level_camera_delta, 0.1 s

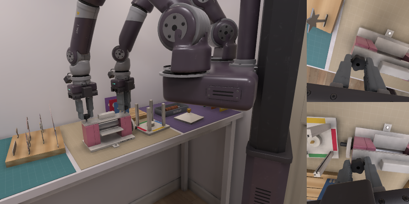R -133 252 833, 0 100 0, -59 0 -81, 27. L -270 251 736, -1 100 0, 73 0 69, 28. Base. Camera 388, -1 27 96, 100 3 0

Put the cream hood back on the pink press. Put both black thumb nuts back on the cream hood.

R501510500500500500473 L501510500500500500472 B500500500
